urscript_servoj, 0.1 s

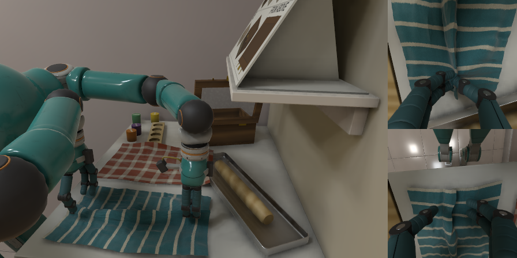R joints 109 47 -67 139 94 -93 24, 294 -53 866, 1 0 -100, -4 100 0, 52, tips 0 -35 145, 12 34 146, -12 34 147. L joints 114 27 -71 66 88 -92 -25, 569 -37 856, -1 -2 -100, -3 100 -2, 0, tips 0 8 145, 12 -3 146, -12 -2 146. Torso joints 378. Base. Camera 648 -545 1269, -15 92 -37, 99 17 2
servoj([1.9088, 0.8183, -1.1767, 2.4253, 1.6331, -1.6257, 0.4170]) # right
rq_move(149) # right
set_thumb([0.000, -0.035, 0.145]) # right
set_index([0.012, 0.034, 0.146]) # right
set_middle([-0.012, 0.034, 0.147]) # right
servoj([1.9930, 0.4742, -1.2332, 1.1578, 1.5443, -1.6095, -0.4278]) # left
rq_move(255) # left
set_thumb([0.000, 0.008, 0.145]) # left
set_index([0.012, -0.003, 0.146]) # left
set_middle([-0.012, -0.002, 0.146]) # left
set_torso([0.378])
set_base([0.000, 0.000, 0.0000])

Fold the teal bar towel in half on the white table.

servoj([1.9145, 0.8196, -1.1704, 2.4238, 1.6439, -1.6281, 0.4159]) # right
rq_move(148) # right
set_thumb([0.000, -0.036, 0.145]) # right
set_thumb([0.000, -0.013, 0.133]) # left
set_index([0.012, 0.015, 0.137]) # left
set_middle([-0.012, 0.014, 0.137]) # left
